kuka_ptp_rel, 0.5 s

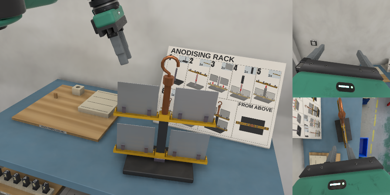R joints 82 116 -81 114 72 -90 -89, 285 -725 321, -1 -38 -93, -100 4 0, 33. L joints 46 69 34 125 -89 86 19, 386 439 743, 94 -34 -7, -34 -94 -1, 110. Torso joints 727. Base. Camera -335 -818 529, 89 4 -46, 8 -99 7

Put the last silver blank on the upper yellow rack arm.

R: PTP_REL {A1 -0.02, A2 -1.27, A3 2.90, A4 1.25, A5 1.08, A6 -3.26, A7 1.55}
L: PTP_REL {A1 0.05, A2 0.05, A3 0.04, A4 0.01, A5 0.06, A6 0.03, A7 0.04}
